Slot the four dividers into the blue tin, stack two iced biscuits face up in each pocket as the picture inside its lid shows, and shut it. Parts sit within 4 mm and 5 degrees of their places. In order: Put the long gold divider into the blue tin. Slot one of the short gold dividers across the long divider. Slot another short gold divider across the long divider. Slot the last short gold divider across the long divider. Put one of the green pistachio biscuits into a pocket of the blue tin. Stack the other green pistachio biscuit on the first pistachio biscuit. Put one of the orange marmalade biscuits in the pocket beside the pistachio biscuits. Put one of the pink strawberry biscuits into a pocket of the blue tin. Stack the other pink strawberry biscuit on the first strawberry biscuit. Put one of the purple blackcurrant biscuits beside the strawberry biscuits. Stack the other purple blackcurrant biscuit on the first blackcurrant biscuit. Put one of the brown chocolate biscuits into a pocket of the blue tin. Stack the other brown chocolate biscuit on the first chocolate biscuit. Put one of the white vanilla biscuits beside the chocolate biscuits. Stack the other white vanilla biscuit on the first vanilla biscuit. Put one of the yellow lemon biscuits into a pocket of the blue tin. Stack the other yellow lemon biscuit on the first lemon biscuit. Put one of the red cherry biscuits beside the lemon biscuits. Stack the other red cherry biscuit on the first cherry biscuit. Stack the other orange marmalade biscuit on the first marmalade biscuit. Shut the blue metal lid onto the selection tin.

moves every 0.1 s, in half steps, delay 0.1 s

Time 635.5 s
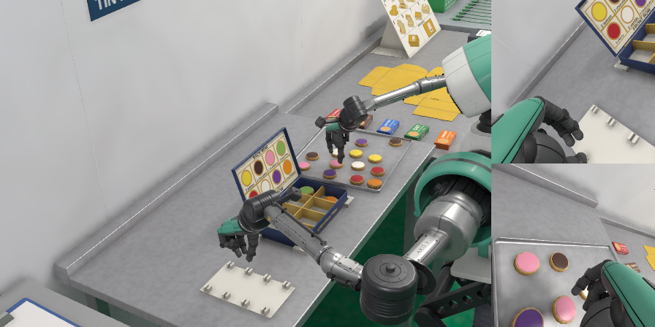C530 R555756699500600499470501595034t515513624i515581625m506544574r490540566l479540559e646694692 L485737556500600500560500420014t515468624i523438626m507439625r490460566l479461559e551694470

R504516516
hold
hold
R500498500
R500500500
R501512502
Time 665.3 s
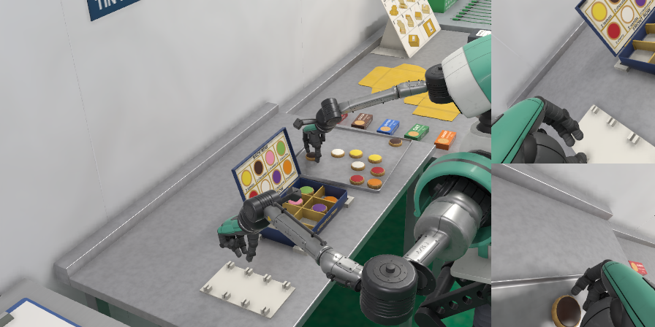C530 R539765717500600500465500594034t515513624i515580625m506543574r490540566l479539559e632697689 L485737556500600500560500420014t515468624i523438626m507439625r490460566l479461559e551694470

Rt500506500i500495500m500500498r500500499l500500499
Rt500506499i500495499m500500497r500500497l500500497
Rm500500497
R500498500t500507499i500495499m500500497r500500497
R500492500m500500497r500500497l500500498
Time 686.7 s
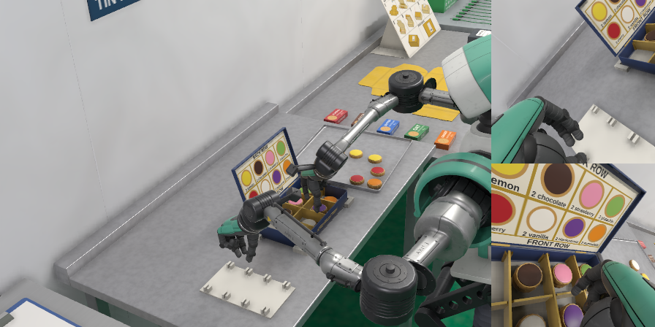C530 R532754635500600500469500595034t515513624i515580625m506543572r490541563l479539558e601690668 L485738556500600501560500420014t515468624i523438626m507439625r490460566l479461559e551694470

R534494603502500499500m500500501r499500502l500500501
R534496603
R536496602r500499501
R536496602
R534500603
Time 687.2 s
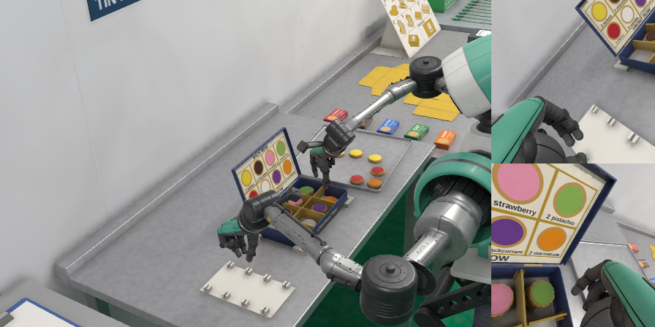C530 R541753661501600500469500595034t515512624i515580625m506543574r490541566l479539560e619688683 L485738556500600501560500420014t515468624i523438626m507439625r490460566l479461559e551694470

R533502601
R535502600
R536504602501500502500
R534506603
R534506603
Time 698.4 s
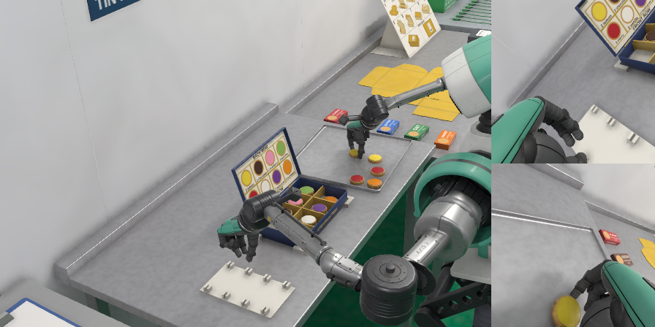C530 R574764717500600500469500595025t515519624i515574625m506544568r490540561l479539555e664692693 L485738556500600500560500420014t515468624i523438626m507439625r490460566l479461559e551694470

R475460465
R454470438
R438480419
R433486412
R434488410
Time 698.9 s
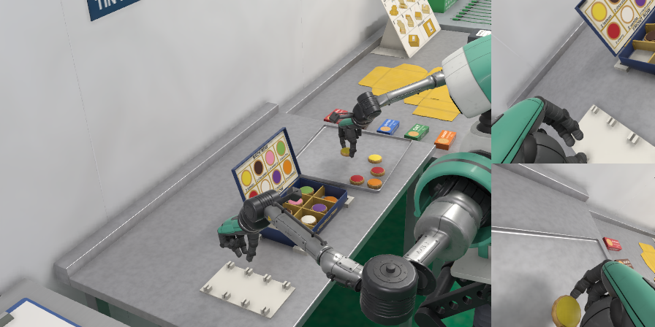C530 R564756703500600500469500595025t515519624i515574625m506544567r490541560l479540554e657690693 L485737556500600500560500420014t515468624i523438626m507439625r490460566l479461559e551694470

R434488410e411490488
R434490410e409488482
R433490412
R435492412
R434492410
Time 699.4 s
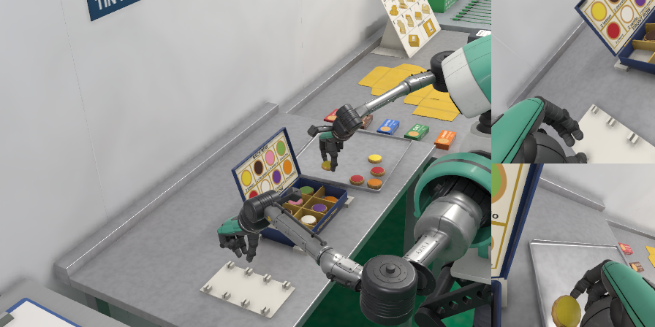C530 R547753680500600500469500595025t515519624i515574625m506544567r490541560l479540554e634688690 L485738556500600500560500420014t515468624i523438626m507439625r490460566l479461559e551694470

R434494410
R434496410
R434498410
R433498410500498500500
R435500412
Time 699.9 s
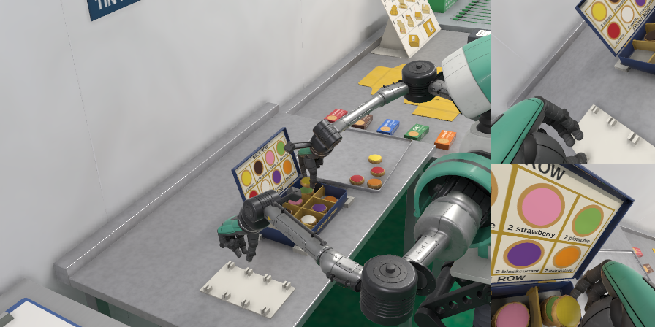C530 R529753656500600500469500595025t515519624i515574625m506544567r490541560l479540554e611689678 L485737556500600500560500420014t515468624i523438626m507439625r490460566l479461559e551694470

R435502412
R434502410
R434500410
R436500413e447522403
R441502420500500500500e457528401
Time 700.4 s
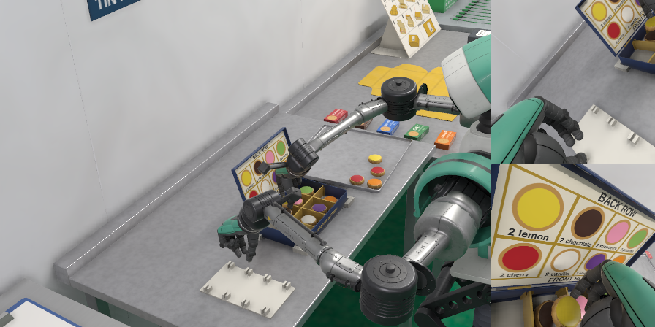C530 R512753633501600500469500595025t515519624i515574625m506544567r490541560l479540554e593691656 L485737556500600500560500420014t515468624i523438626m507439625r490460566l479461559e551694470

R454504437e468520414
R468502457e482510438
R483500479
hold
hold
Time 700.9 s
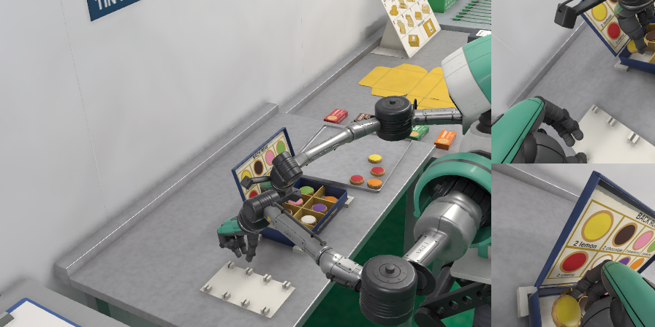C530 R503753620501600500469500595025t515519624i515574625m506544567r490541560l479540554e586696637 L485737556500600500560500420014t515468624i523438626m507439625r490460566l479461559e551694470

R501498502
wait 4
R500498500
hold
R500498500
hold
R501508502
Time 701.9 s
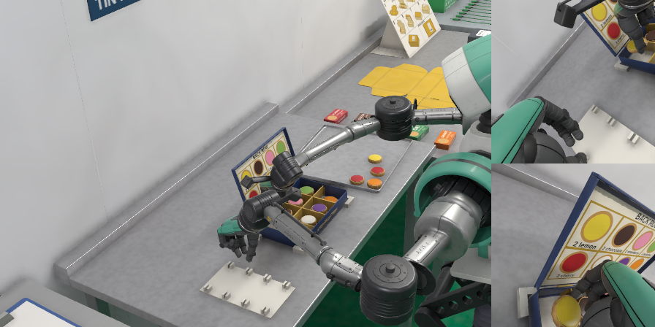C530 R503753620501600500469500595025t515519624i515574625m506544567r490541560l479540554e586696637 L485738556500600500560500420014t515468624i523438626m507439625r490460566l479461559e551694470

R500526500
R500538500e502530495
R502540499e502534495
R502530499500502500500t499503500i500497500e503524497
R500516500t499500500i500499500
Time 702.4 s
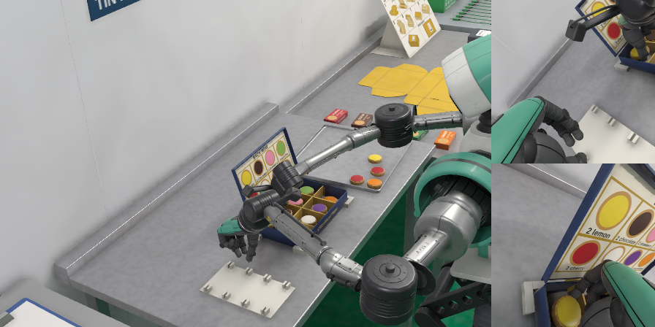C530 R503761620501600500469500595025t515519624i515574625m506544567r490541560l479540554e586700636 L485737556500600500560500420014t515468624i523438626m507439625r490460566l479461559e551694470

Rt500499500i500501500
Rt501499500i500502500
Rt501499500i500503500
hold
hold
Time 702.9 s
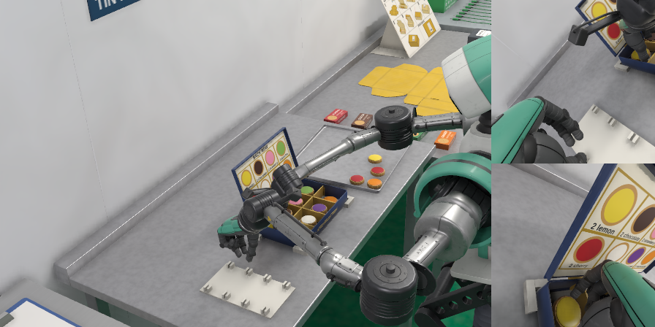C530 R503762620501600500470500595028t515516624i515575625m506544567r490541560l479540554e586702635 L485737556500600500560500420014t515468624i523438626m507439625r490460566l479461559e551694470

Ri500503500
hold
hold
R501476502i500504500
R507454506t500498500i500505500
R529456530t500497500i500505500m500500502r500500502l500500501
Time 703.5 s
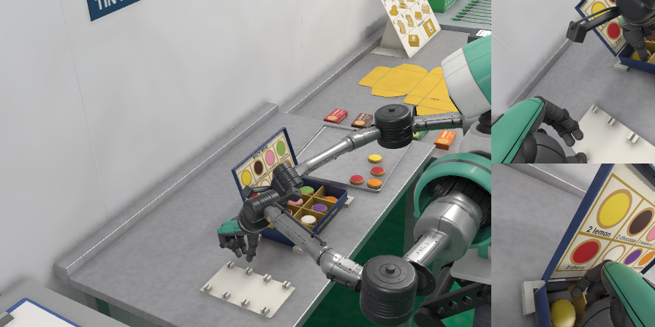C530 R503759620501600500470500595030t515516624i515578625m506544567r490541560l479540554e586701636 L485738556500600500560500420014t515468624i523438626m507439625r490460566l479461559e551694470

R554472556t500497500i500502500m500500504r500499504l500499502
R572484575m500500505r500499504l500499503
R579490581m500500504r500500504
R582494584500500500500m500500503r500500502l500500502e567500605
R582494582r500500502
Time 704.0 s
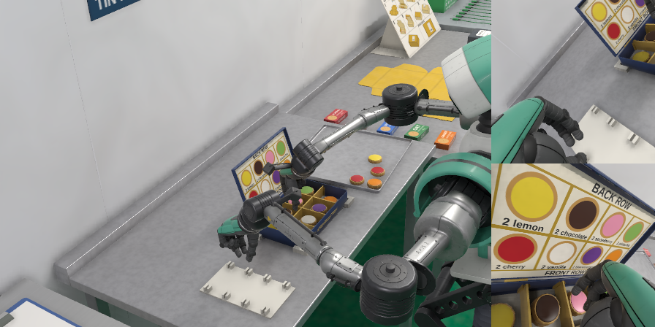C530 R519753636500600500470500595034t515513624i515581625m506544573r490540564l478539557e594697658 L485738556500600500560500420014t515468624i523438626m507439625r490460566l479461559e551694470

R582496582l501500502
R582496582m500500501
R582498582
R582498582
R582500584
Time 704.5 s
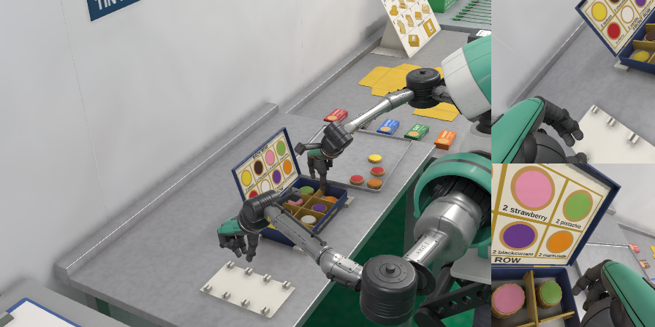C530 R540752657500600500469500595034t515513624i515581625m506544574r490540566l479539559e615696680 L485738556500600500560500420014t515468624i523438626m507439625r490460566l479461559e551694470

R582502582
R582504582
R582504582
R580504583
R579506581
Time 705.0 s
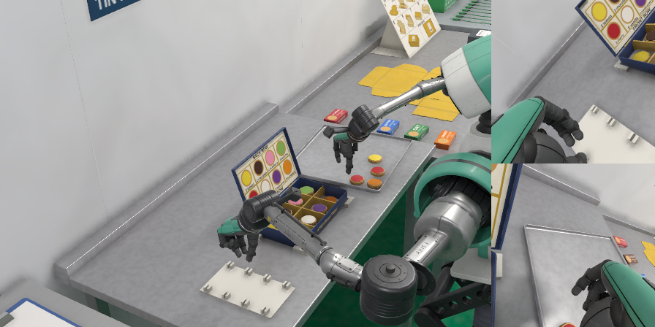C530 R559753677500600500469500595034t515513624i515581625m506544574r490540566l479539559e642694692 L485738556500600500560500420014t515468624i523438626m507439625r490460566l479461559e551694470

R581508580
R581508580
R578508579
R572508573
R554514556
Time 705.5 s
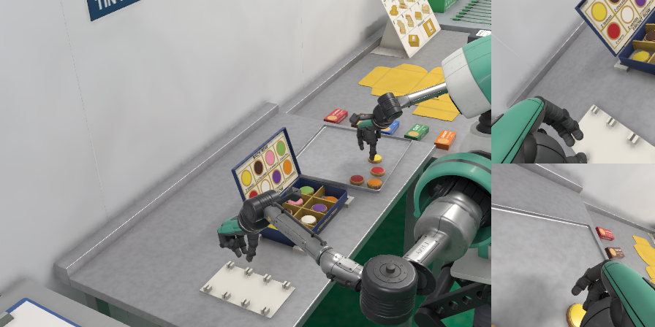C530 R581755700500600500469500595034t515513624i515581625m506544574r490540566l479539559e670694692 L485737556500600500560500420014t515468624i523438626m507439625r490460566l479461559e551694470

R535518534
R515514516
R504506505
hold
hold
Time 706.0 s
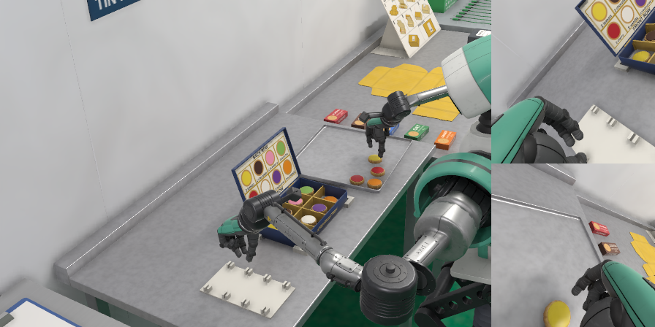C530 R587758706500600500469500595034t515513624i515581625m506544574r490540566l479539559e680694690 L485738556500600500560500420014t515468624i523438626m507439625r490460566l479461559e551694470

R500512500
R500526500
R500532500
R500528500
R500518500
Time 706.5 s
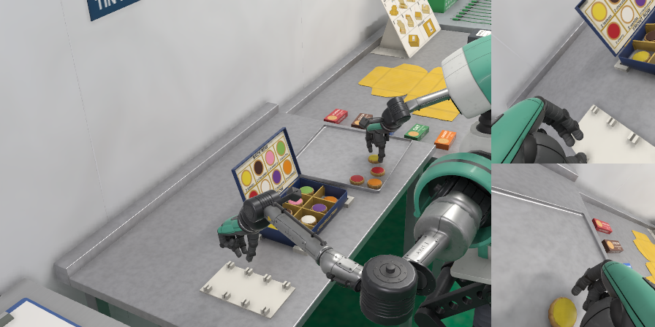C530 R587763706500600500469500595034t515513624i515581625m506544574r490540566l479539559e679695690 L485737556500600500560500420014t515468624i523438626m507439625r490460566l479461559e551694470

hold
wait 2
R501500502t500506500i500494500
R499500503t500510500i500489500
Rt500504500i501496500m500500499r500500499
Rt500499500m499500500r500501500
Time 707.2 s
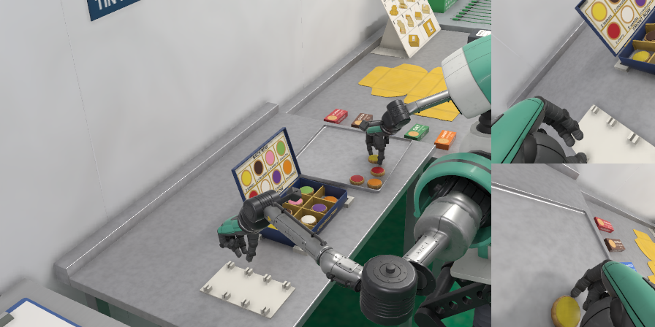C530 R587765707500600500470500595027t515518624i515575625m506544574r490540566l479539559e678695690 L485737556500600500560500420014t515468624i523438626m507439625r490460566l479461559e551694470

Rt500503499i501496499m500500499r500500499l500500499
Rt500505499i500494499m500500497r500500497l500500498
R500496500l500500497
R499490498t500505500m500500497r500500497
R499476496m500500497r500500497l500500498
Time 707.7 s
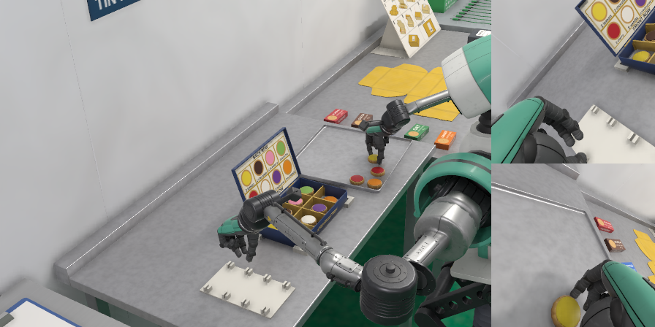C530 R587765707500600500469500595026t515518624i515574625m506544571r490540563l479539557e678695690 L485737556500600500560500420014t515468624i523438626m507439625r490460566l479461559e551694470

R492462490m500500497l500501498
R469462469t500506499i501494500m500500497r500501498
R443468443e438494516
R428480427m500500498r499501499l500501499
R422486423
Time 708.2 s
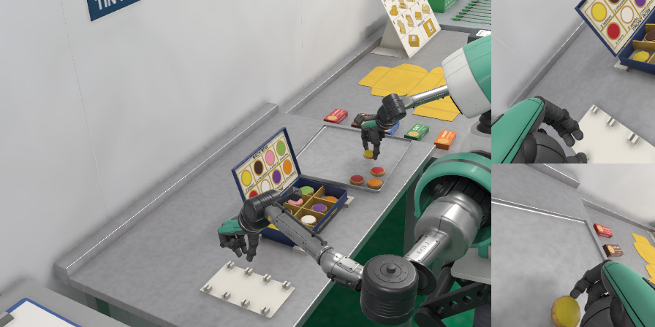C530 R581757700500600500469500595025t515519624i515574625m506544567r491541560l479540555e673694692 L485737556500600500560500420014t515468624i523438626m507439625r490460566l479461559e551694470

R421490419
R421488419
R423490419
R424490420
R422492421e395496475
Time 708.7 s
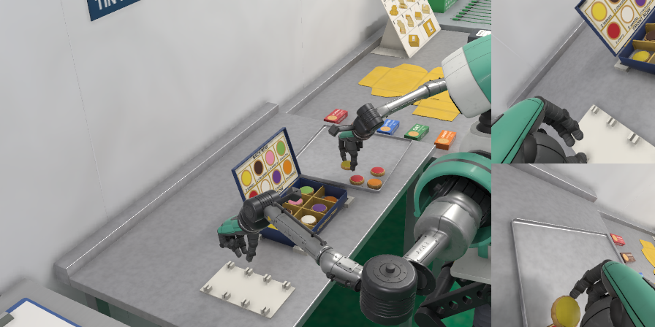C530 R561754680500600500470500595025t515519624i515574626m506544566r490541560l478541554e646696692 L485737556500600500560500420014t515468624i523438626m507439625r490460566l479461559e551694470

R421494419e396498466
R421494419
R423494419
R424496420
R422498421
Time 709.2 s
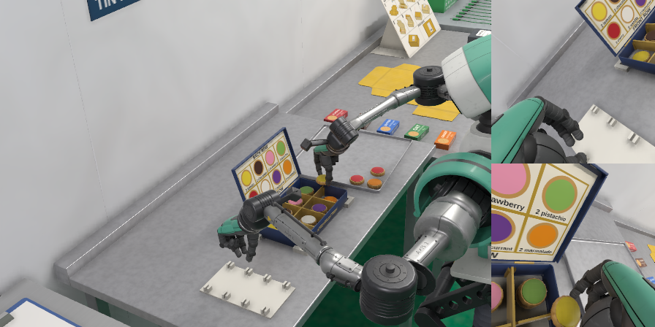C530 R540752659501600500470500595025t515519624i515574626m506544566r490541560l478541554e619696683 L485737556500600500560500420014t515468624i523438626m507439625r490460566l479461559e551694470

R422500421
R421500419
R423502419
R424502420
R425502424
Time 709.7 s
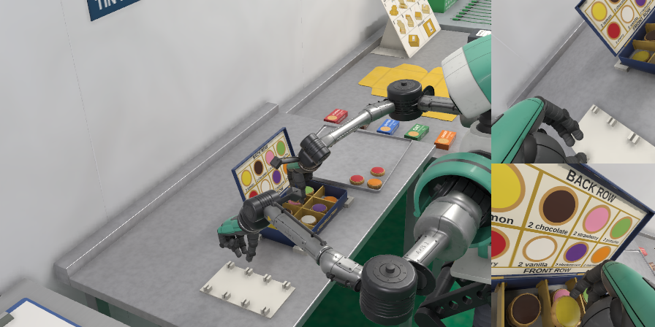C530 R522752640501600500470500595025t515519624i515574626m506544566r490541560l478541554e597697662 L485738556500600500560500420014t515468624i523438626m507439625r490460566l479461559e551694470

R429502429
R443502443
R460500460
R480500482
R494500496
